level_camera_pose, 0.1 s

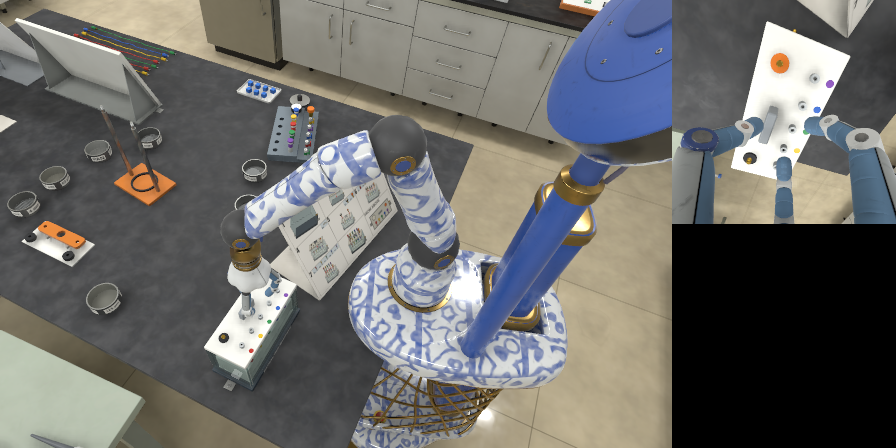R -154 912 515, -1 100 0, 81 1 -59, 50, tips 0 -33 146, 29 16 147, -29 17 146. Base. Camera 1924, 3 78 63, 100 -4 0
R461728379499600500581501441050t500500500i500500500m500500500 B500500500

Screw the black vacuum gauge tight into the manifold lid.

R462728379499600500581501441050i500500499 B485487505
